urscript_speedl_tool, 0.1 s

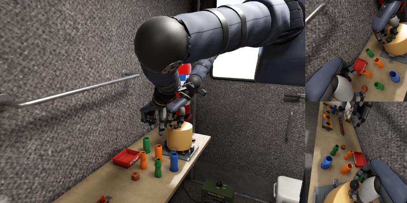R 101 392 955, 1 100 0, -92 0 -39, 14, tips 15 25 124, 15 65 125, 6 44 74, -10 41 66, -21 39 59. L 8 328 769, 0 100 0, 52 0 -86, 29, tips 15 -17 124, 15 -77 125, 6 -44 74, -10 -40 66, -21 -39 60. Base. Camera 1305, 0 27 96, 100 2 0

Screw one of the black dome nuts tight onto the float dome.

speedl(in_tool([-0.007, 0.000, 0.000, -0.01, -0.03, 2.08]), a=5) # right
rq_move(255) # right
set_thumb([0.005, 0.052, -0.016]) # right
set_index([0.010, -0.054, -0.015]) # right
set_middle([0.000, 0.000, -0.010]) # right
set_ring([0.000, 0.000, -0.016]) # right
set_little([-0.001, 0.000, -0.010]) # right
speedl(in_tool([0.000, 0.000, 0.000, 0.00, 0.00, 0.00]), a=5) # left
rq_move(178) # left
set_thumb([0.000, 0.000, 0.000]) # left
set_index([0.000, 0.000, 0.000]) # left
set_middle([0.000, 0.000, 0.000]) # left
set_ring([0.000, 0.000, 0.000]) # left
set_little([0.000, 0.000, 0.000]) # left
set_base([0.000, 0.000, 0.00])
